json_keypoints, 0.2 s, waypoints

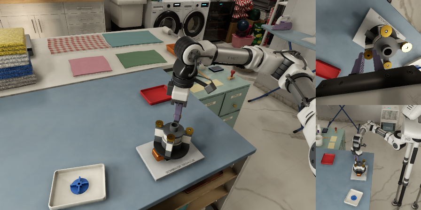R 622 148 151, -1 0 -100, -77 64 1, 23. Base. Camera 189 476 582, 70 -40 -60, -45 -89 7
{"arm": {"points": [623.0, 147.4, 270.7, 638.8, 133.8, 150.6, 605.8, 161.3, 150.8]}, "base": [0.0, 0.0, 0.000]}

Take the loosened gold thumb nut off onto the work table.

{"arm": {"points": [624.0, 147.8, 283.8, 630.9, 141.4, 163.7, 615.7, 154.4, 163.9]}, "base": [-0.1, 0.1, 0.000]}
